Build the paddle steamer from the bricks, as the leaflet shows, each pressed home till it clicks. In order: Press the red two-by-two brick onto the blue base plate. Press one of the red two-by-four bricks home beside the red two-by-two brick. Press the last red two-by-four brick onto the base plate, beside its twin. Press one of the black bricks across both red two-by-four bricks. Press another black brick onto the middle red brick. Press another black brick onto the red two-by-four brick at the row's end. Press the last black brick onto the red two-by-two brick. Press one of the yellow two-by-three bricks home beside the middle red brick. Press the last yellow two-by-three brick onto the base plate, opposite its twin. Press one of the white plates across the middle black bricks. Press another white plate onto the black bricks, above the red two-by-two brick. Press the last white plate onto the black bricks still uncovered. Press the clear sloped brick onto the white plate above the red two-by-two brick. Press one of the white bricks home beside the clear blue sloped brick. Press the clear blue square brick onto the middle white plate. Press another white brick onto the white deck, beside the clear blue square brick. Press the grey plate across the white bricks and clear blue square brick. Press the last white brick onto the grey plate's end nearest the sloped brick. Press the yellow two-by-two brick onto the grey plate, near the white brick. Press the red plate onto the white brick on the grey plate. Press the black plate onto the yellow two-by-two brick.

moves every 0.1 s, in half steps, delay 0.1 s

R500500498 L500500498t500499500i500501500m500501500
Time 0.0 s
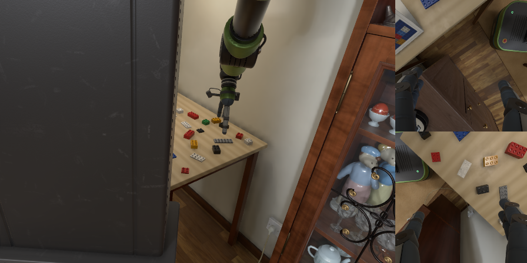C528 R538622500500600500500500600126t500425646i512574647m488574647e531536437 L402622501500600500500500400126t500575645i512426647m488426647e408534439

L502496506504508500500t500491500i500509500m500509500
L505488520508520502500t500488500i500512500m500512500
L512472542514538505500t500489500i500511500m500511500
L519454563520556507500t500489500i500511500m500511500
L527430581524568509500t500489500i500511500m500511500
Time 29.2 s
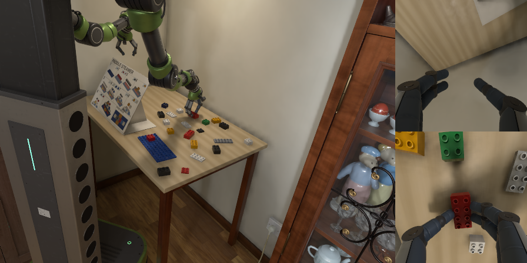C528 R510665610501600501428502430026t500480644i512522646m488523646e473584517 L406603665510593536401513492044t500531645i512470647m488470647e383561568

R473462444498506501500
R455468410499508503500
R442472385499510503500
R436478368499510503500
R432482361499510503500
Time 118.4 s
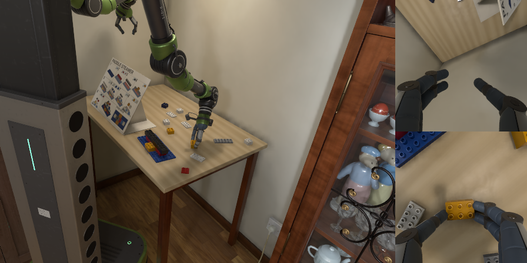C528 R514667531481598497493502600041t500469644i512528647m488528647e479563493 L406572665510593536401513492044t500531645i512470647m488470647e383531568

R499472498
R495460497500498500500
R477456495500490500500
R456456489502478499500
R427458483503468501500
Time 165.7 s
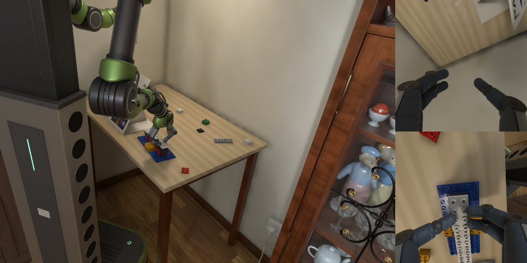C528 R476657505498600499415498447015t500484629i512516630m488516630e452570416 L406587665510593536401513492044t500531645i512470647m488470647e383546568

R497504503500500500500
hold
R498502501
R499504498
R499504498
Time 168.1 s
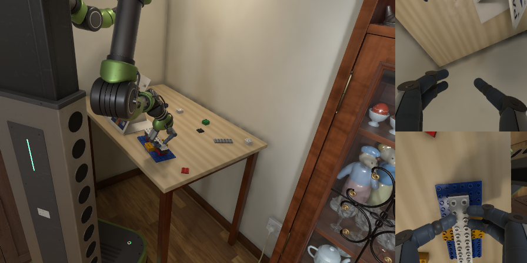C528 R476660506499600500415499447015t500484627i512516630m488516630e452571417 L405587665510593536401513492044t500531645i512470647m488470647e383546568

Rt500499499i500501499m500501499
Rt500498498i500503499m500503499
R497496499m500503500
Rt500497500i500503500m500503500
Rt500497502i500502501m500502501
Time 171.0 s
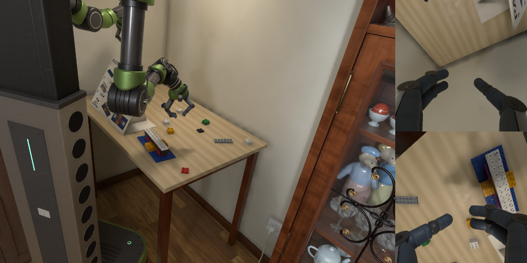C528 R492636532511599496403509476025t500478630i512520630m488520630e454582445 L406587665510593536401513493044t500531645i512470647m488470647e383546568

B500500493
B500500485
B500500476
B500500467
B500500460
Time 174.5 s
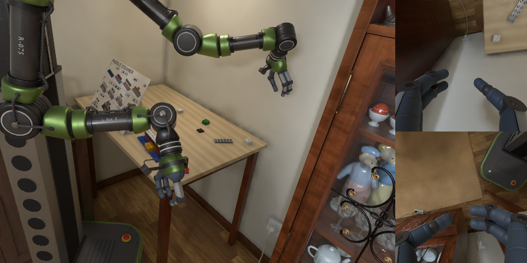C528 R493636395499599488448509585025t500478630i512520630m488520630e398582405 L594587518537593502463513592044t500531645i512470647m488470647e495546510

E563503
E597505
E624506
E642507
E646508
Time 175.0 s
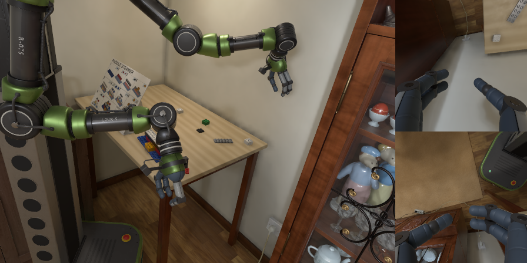C528 R493636395499599488448509585025t500478630i512520630m488520630e398582405 L594587518537593502463513592044t500531645i512470647m488470647e495546510

E638507
E617506
E586505
hold
hold
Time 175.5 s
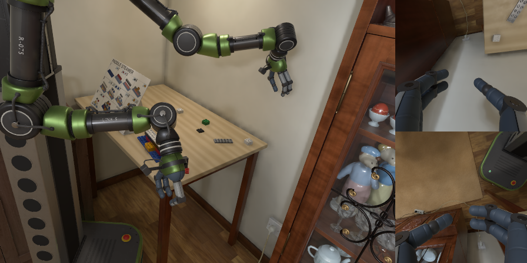C528 R493636395499599488448509585025t500478630i512520630m488520630e398582405 L594587518537593502463513592044t500531645i512470647m488470647e495546510

hold
hold
hold
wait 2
L484508517501496502500
L470518536501492506500
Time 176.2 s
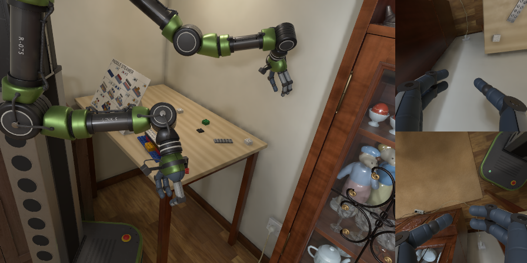C528 R493636395499599488448509585025t500478630i512520630m488520630e398582405 L594587518537593502463513592044t500531645i512470647m488470647e495546510

L450536563501486511500
L434548585499484512500
L419560599499480512500
L409564609499480512500
L402566610499480512500
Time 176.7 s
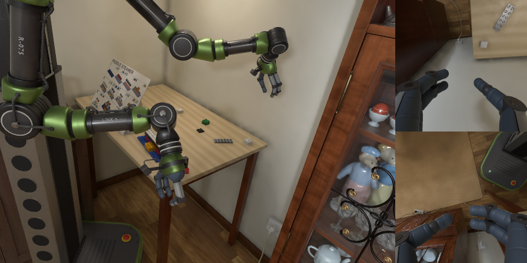C528 R493636395499599489448509585025t500478630i512520630m488520630e398582405 L585595530531595505455510589044t500531645i512470647m488470647e490553516

L398564611499480512500
L395562610498480510500
L392558609498478508500
L389554606498478508500
L386552606498478508500
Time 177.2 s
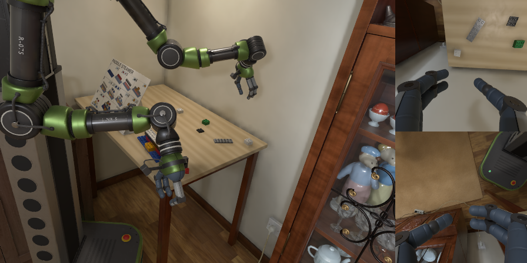C528 R493636395499599488448509585025t500478630i512520630m488520630e399582405 L565608553523597507442508581044t500531645i512470647m488470647e477565525

L383548605497478506500
L382546603497478506500
L380542602497476506500
L379540600495476507500
L377538601495474507500
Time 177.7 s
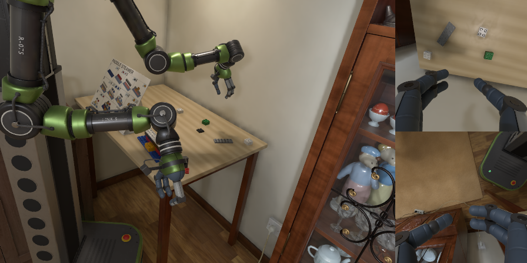C528 R493636395499599488448509585025t500478630i512520630m488520630e399583405 L542618574518598508430507571044t500531645i512470647m488470647e462573532

L376538599493472508500
L375536598493470508500
L374538596491468509500
L373538594491466509500
L370540592489464508500
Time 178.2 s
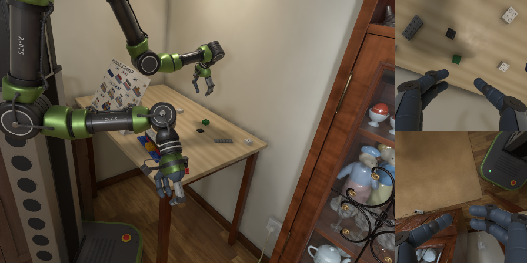C528 R493636395499599488448509585025t500478630i512520630m488520630e399583405 L517626594511599505417506555044t500531645i512470647m488470647e451577538

L369540590489462508500
L368542588489458508500
L368544584489456508500
L366544580489454510500
L362546573491454509500
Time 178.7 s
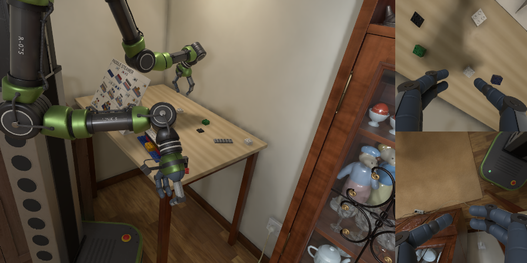C528 R493636395499599488448509585025t500478630i512520630m488520630e399583405 L490635613505600499405505530044t500531645i512470647m488470647e444577546

L359548568491452509500
L356548561494450510500
L354548553495448512500
L352552540498448513500
L352552533500446513500
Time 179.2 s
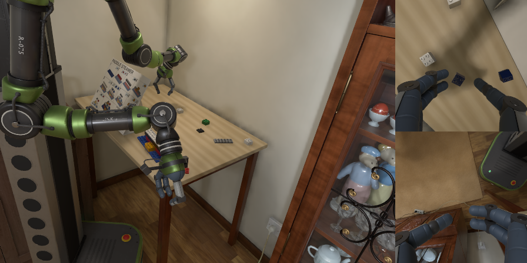C528 R493636395499599488448509585025t500478630i512520630m488520630e399583405 L462645627500600493400500496044t500531645i512470647m488470647e439575556

L355550520502448517500
L366546512505452518500
L389538504506462515500
L419528500507472512500
L452514498505482509500
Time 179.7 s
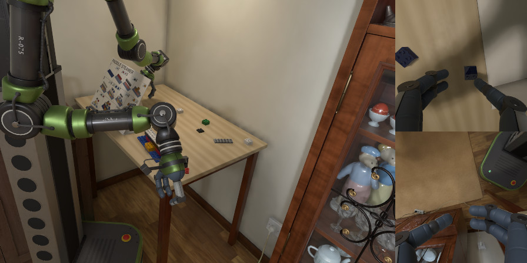C528 R493636395499599488448510585025t500478630i512520630m488520630e399583405 L434655632492599493408490462044t500531645i512470647m488470647e432573564

L477506499
hold
hold
hold
hold
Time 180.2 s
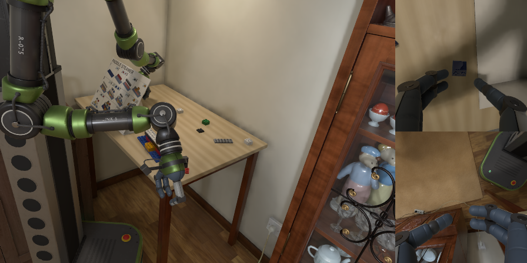C528 R493636395499599488448510585025t500478630i512520630m488520630e399583405 L428657632489599494412487455044t500531645i512470647m488470647e430572565

hold
L500496496
L502496495
L502496495
hold
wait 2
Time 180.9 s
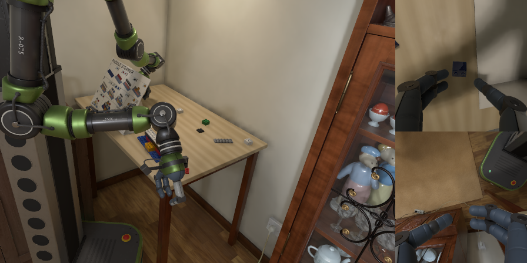C528 R493636395499599488448510585025t500478630i512520630m488520630e399583405 L429657631489599494412487455044t500531645i512470647m488470647e430572564

L500512496
L499528494501502497500
L501540493
L499544494
L500538496
L498532496t500496500i500504500m500504500
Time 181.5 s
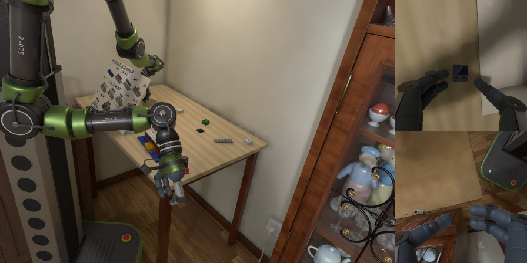C528 R493636395499599488448510585025t500478630i512520630m488520630e399583405 L429662631490599494411488456044t500531645i512470647m488470647e431571566

L499520498t500494499i500505499m500505499
L499512498t500497500i500503500m500503500
Lt500493498i500506499m500506499
Lt500500501i500500501m500500501
hold
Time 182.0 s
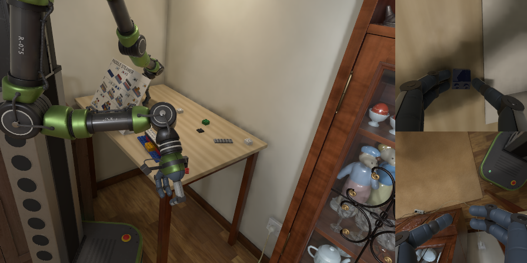C528 R493636395499599488448510585025t500478630i512520630m488520630e399583405 L429667631490599495411488456035t500526645i512474646m488474646e432569570

Lt500498501i500503500m500503500
Lt500495500i500506500m500506500
hold
Lt500499500i500501500m500501500
Lt500490496i500507497m500507497
Lt500480492i500515495m500515495
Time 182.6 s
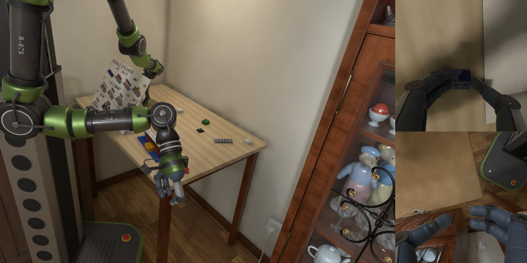C528 R493636395499599488448510585025t500478630i512520630m488520630e399583405 L429667631490599495411488456029t500524646i512478647m488478647e432569570

Lt500473488i500521492m500521492
Lt500475489
Li500521492m500521492
hold
hold
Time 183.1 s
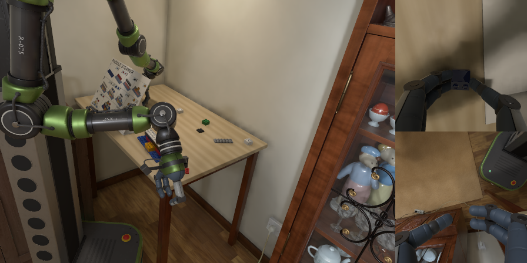C528 R493636395499599488448510585025t500478630i512520630m488520630e399583405 L429667630490599495411488456026t500521644i512478647m488478647e432569570

L497494499
L497488499
L498474496
L501458497500504500500
L508438498495516496500
L520420496488530490500
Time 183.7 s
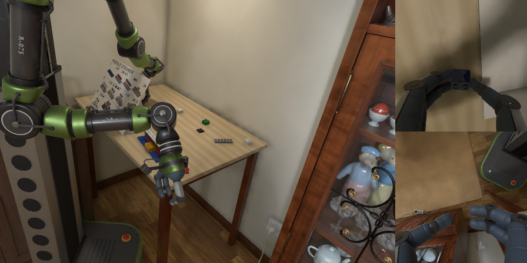C528 R493636395499599488448510585025t500478630i512520630m488520630e399583405 L429663631490599495411488457026t500521644i512478647m488478647e431571567

L541402483484552486500
L559386466483570484500
L576386442484584486500
L589392424488590490500
L597410406491594496500
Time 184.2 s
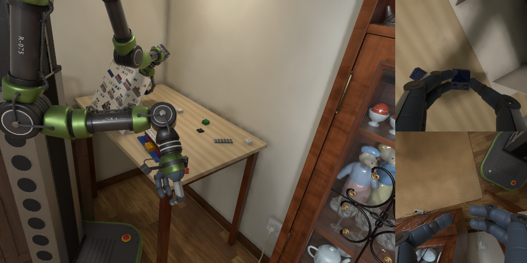C528 R493636395499599488448510585025t500478630i512520630m488520630e399583405 L440643625495599487400495497026t500521644i512478647m488478647e431577554

L602426394496596500500
L605442386499598503500
L605454379503596505500
L602466371506596506500
L596476365506596506500
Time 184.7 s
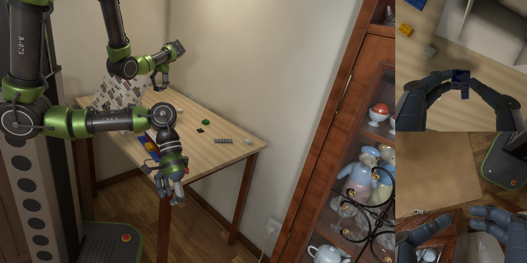C528 R493636395499599488448510585025t500478630i512520630m488520630e399583405 L461629604486599492420494560026t500521644i512478647m488478647e429583533

L587486361506596506500t500477491i500522492m500522492
L578494357506596506500
L563504354503596505500
L548514352501596506500
L530526355499596507500
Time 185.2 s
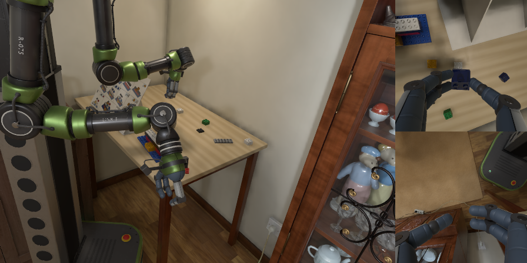C528 R493636395499599488448510585025t500478630i512520630m488520630e399583405 L477627576480598508475487596026t500521644i512478647m488478646e417585518

L512534360497598506500
L491546371494598506500
L471556382491598505500
L452568392487596500500
L438576399481594494500
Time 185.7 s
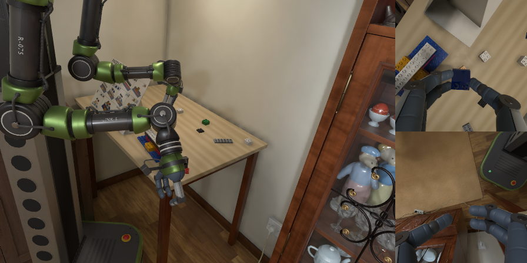C528 R493636395499599488448509585025t500478630i512520630m488520630e399583405 L478635550484597519542489590026t500521644i512478646m488478646e396582516

L425576406476586485500
L420570413474574480500
L429552429475556479500
L444536446479538482500
L467520468485520488500
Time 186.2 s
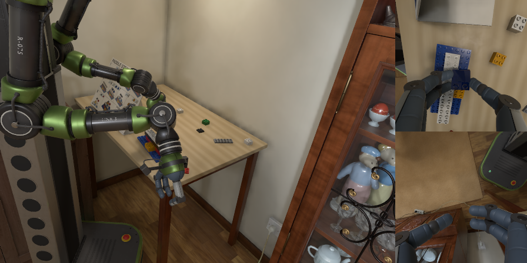C528 R493636395499599488448509585025t500478630i512520630m488520630e399583405 L465648533501600509582494557026t500521644i512478646m488478646e369571520

L483510482
hold
hold
hold
hold
hold
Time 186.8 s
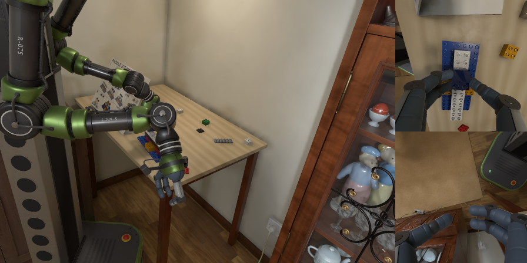C528 R493636395499599488448509585025t500478630i512520630m488520630e399583405 L462650529506600504585493553026t500521644i512478646m488478646e362567520

hold
L499502503
hold
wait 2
L502508499
L504516498499500503500
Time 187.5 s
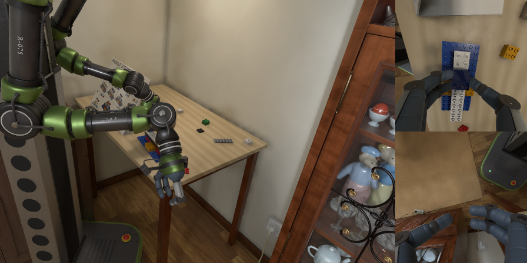C528 R493636395499599488448509585025t500478630i512520630m488520630e399583405 L462650530506600504585493553026t500521644i512478646m488478646e362567519

L504518498
L502516499
L500512500500500500500
L500510500
hold
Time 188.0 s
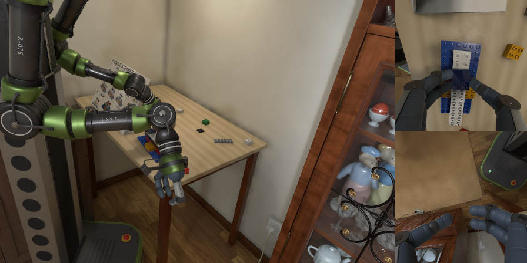C528 R493636395499599488448509585025t500478630i512520630m488520630e399583405 L462653530505600503585494553026t500521644i512478646m488478646e364568519

hold
hold
L500504500
L498508501t500478491i500522491m500522491
L498512501
L498516501
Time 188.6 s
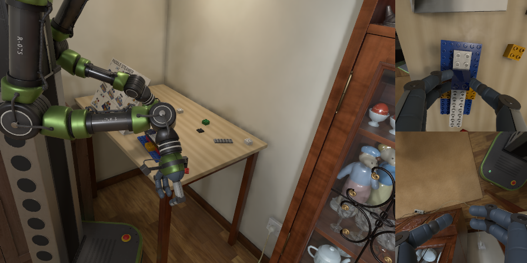C528 R493636395499599488448509585025t500478630i512520630m488520630e399583405 L462654530505600503585494553026t500521644i512479646m488479646e364568519

L498520501
L498520501
L498518501
L498518501t500475489i500520493m500520493
L498518501
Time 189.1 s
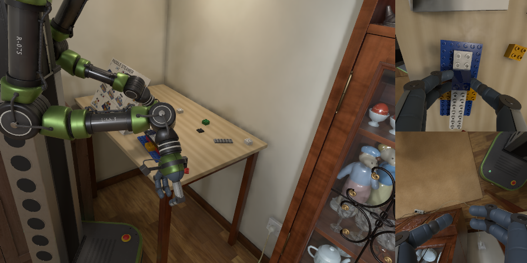C528 R493636395499599489448509585025t500478630i512520630m488520630e399582405 L462655529506600503585493553025t500522644i512479646m488479646e365568519

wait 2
L498512501
L498508501
L498502501
L500498500t500481493i500515495m500515495
L500498500t500493498i500505499m500505499
Lt500501500i500499500m500499500
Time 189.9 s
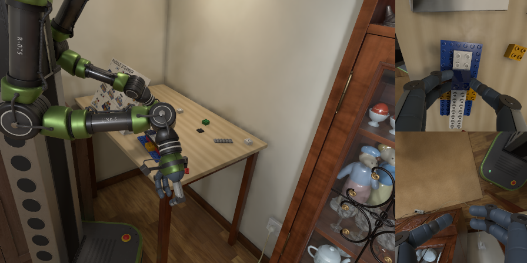C528 R493636395499599488448509585025t500478630i512520630m488520630e399583405 L462655530505600503585494553026t500521644i512479646m488479646e365568519

Lt500502500i500498500m500498500
Lt500503500i500498500m500498500
Lt500503500i500498500m500498500
hold
Li500498500m500498500
L500498500t500502501i500498500m500498500
L498494501t500502501i500498500m500498500
L498488501t500502501i500498500m500498500
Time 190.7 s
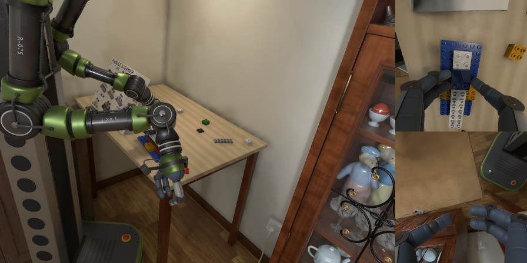C528 R493636395499599488448509585025t500478630i512520630m488520630e399583405 L462655530505600503585494553035t500526644i512474646m488474646e365568519

L500474500
L501462502500498500500t500503500i500497500m500498500
L510456511506488503500i500498500m500498500
L522458525514474506500
L546466548525454505500
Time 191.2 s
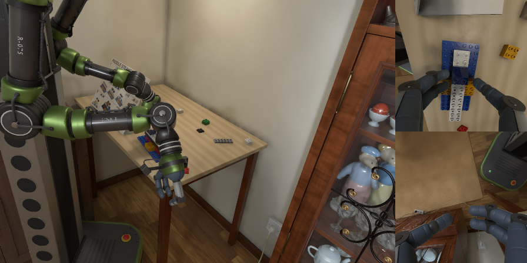C528 R493636395499599488448509585025t500478630i512520630m488520630e399583405 L462650530505600504584494554041t500530645i512471646m488472646e363567519

L566478574532438506500
L578494597532430506500
L581506611530428509500
L574514624522430511500
L566518633516432514500
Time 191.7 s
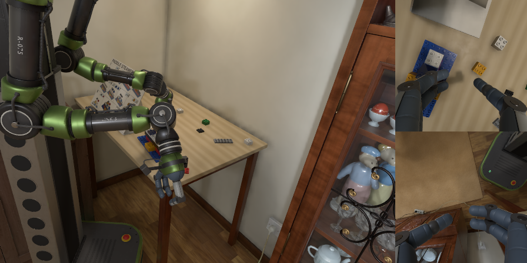C528 R493636395499599488448510585025t500478630i512520630m488520630e399583405 L474646545495597522558485580043t500531645i512471646m488471646e382578519

L554516641509432513500
L547514645503432510500
L540510648498432505500
L537508650494432501500
L530508651494432497500
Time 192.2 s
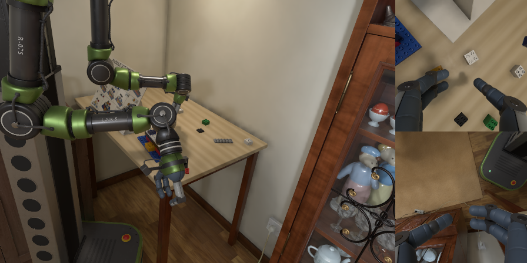C528 R493636395499599488448509585025t500478630i512520630m488520630e399583405 L486649572477595520516483597043t500531645i512471646m488471646e415585517

L526508651493432490500
L519512651493434483500
L513516649496436475500
L505522642498442470500
L496524629499448464500
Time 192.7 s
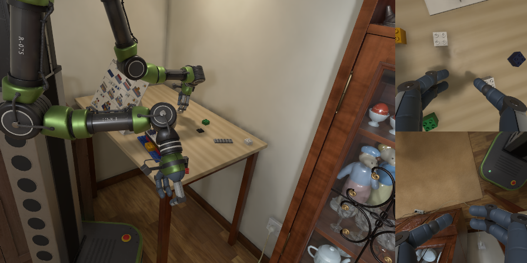C528 R493636395499599488448509585025t500478630i512520630m488520630e399583405 L491652602478598504469490595043t500531645i512471646m488471646e440581534

L491522602500458466500
L487516575503470471500
L490510541504482482500
hold
L497500504
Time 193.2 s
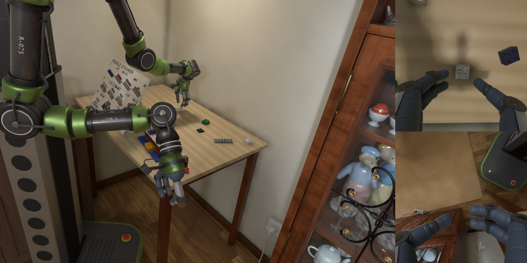C528 R493636395499599488448510585025t500478630i512520630m488520630e399583405 L491656622498600500443499582043t500531645i512471646m488471646e445577547

hold
L497498499500500500500
hold
L496506497
L497520495
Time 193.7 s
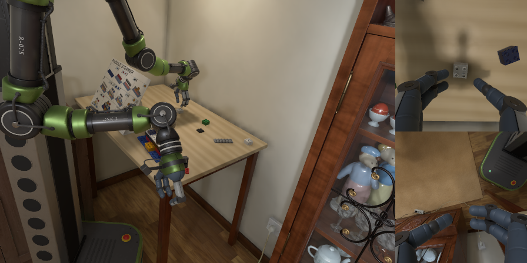C528 R493636395499599488448510585025t500478630i512520630m488520630e399583405 L491657623500600500442500581043t500531645i512471646m488471646e445577547

L496534493499502498500
L497542495
L498540496
L499534498500500500500
L498524496t500498500i500501500m500502500
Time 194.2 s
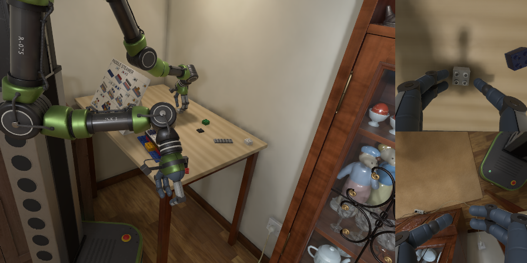C528 R493636395499599488448510585025t500478630i512520630m488520630e399583405 L490664622500600500442500582043t500531645i512471646m488471646e446576548

L499516498t500490498i500508499m500508499
L497508499t500498500i500502500m500502500
Lt500488497i500510498m500509498
Lt500502501i500499500m500499500
Li500499501m500499501
